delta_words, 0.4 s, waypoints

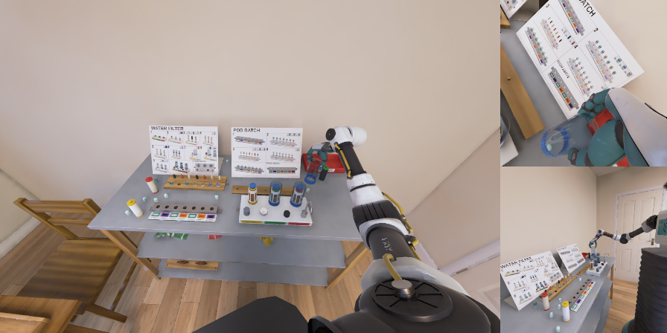R 313 507 625, 0 100 0, -45 0 89, 49, tips 14 15 124, 24 78 125, 6 79 125, -10 43 55, -22 41 51. Base. Head -22 40. Camera 723, 0 64 76, 100 0 0

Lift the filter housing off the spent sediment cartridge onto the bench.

R right 13 down 84 away 4 cw 1 close 15t504536490i498482496m500481494r500499500l500500500 E500500
